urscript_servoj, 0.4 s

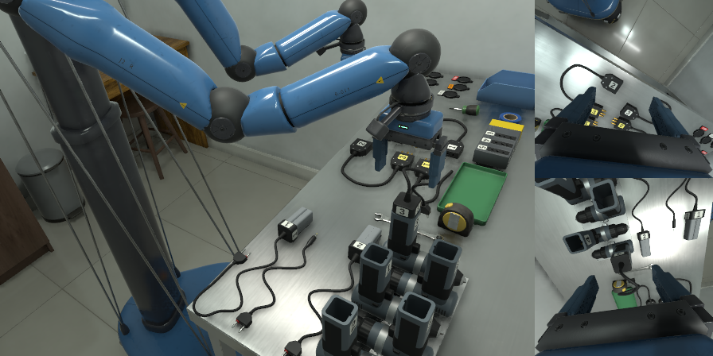R joints -12 41 71 0 -110 -54, 652 -92 1064, 4 1 -100, -91 40 -3, 94. L joints 23 17 96 0 -113 -23, 491 392 982, 0 0 -100, 0 100 0, 94. Torso joints 786. Base. Camera 623 -752 1547, -28 75 -60, 96 28 -10
servoj([-0.2129, 0.7204, 1.2386, 0.0014, -1.9154, -0.9434]) # right
rq_move(0) # right
servoj([0.4065, 0.2948, 1.6828, -0.0002, -1.9772, -0.4065]) # left
rq_move(0) # left
set_torso([0.786])
set_base([0.000, 0.000, 0.0000])

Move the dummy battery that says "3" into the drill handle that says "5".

servoj([-0.2028, 0.7786, 1.1283, -0.0010, -1.9077, -1.0155]) # right
servoj([0.4060, 0.2945, 1.6837, -0.0003, -1.9781, -0.4061]) # left
set_base([0.000, 0.000, 0.0005])
